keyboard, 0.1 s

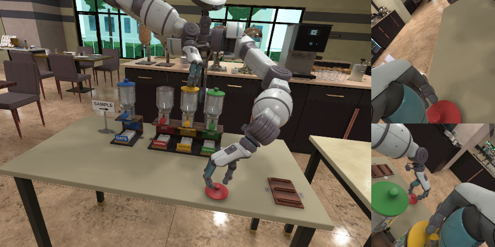R 42 215 974, -10 99 -9, 20 -6 -98, 11, tips 21 40 153, 30 70 154, 5 72 155. L 155 501 611, -5 100 -1, 96 5 28, 40, tips 22 -28 154, 30 -88 155, 6 -88 154. Base. Camera 1316, 2 41 91, 100 -6 0

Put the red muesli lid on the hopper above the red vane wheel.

R> f3 x11 L> a1 f5 x11 thumb 0 -1 0 index 0 2 0 middle 0 2 0
